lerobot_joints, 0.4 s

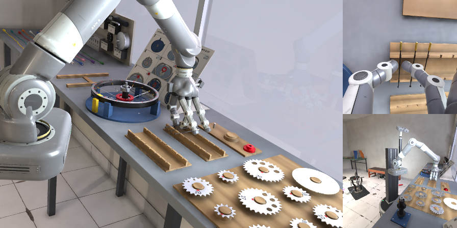R joints -29 33 10 96 -32 63 92, 535 312 32, 5 -10 -99, 45 -88 12, 6, tips 0 -16 176, 30 121 160, 0 14 179, -30 124 157. Torso joints 680. Base. Camera 232 -864 552, 21 90 -38, 98 -16 15
{"j1.pos": -29.2, "j2.pos": 32.7, "j3.pos": 9.6, "j4.pos": 96.3, "j5.pos": -31.6, "j6.pos": 62.5, "j7.pos": 92.5, "grip.pos": 4, "thumb_x.pos": 0.0, "thumb_y.pos": -15.7, "thumb_z.pos": 175.9, "index_x.pos": 30.3, "index_y.pos": 121.4, "index_z.pos": 160.0, "middle_x.pos": 0.0, "middle_y.pos": 13.5, "middle_z.pos": 178.6, "ring_x.pos": -30.3, "ring_y.pos": 124.1, "ring_z.pos": 157.3, "t1.pos": 679.9, "forward.pos": 0.0, "left.pos": 0.0, "turn_left.pos": 0.0}

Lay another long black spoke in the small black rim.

{"j1.pos": -29.2, "j2.pos": 32.7, "j3.pos": 9.6, "j4.pos": 96.3, "j5.pos": -31.6, "j6.pos": 62.4, "j7.pos": 92.5, "grip.pos": 0, "thumb_x.pos": 0.0, "thumb_y.pos": -10.7, "thumb_z.pos": 175.9, "index_x.pos": 30.3, "index_y.pos": 124.4, "index_z.pos": 156.9, "middle_x.pos": 0.0, "middle_y.pos": 6.8, "middle_z.pos": 177.7, "ring_x.pos": -30.3, "ring_y.pos": 124.4, "ring_z.pos": 157.0, "t1.pos": 679.8, "forward.pos": 0.0, "left.pos": 0.0, "turn_left.pos": 0.0}
